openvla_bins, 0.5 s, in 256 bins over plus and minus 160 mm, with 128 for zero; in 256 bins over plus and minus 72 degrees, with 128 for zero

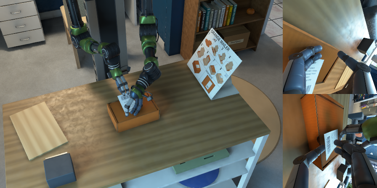R -90 -5 1629, 39 92 -7, 28 -19 -94, 21, tips 0 -20 145, 12 19 147, -12 19 146. L -54 95 1538, -31 90 30, -54 9 -84, 40, tips 0 29 146, 12 -28 147, -12 -29 147. Base. Camera 1241, -2 -72 -70

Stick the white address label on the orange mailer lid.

129 129 128 128 128 128 43 128 128 128 128 128 128 128 128 128 128 128 128 128 128 128 103 128 128 128 128 128 128 128 129 128 128 128 128
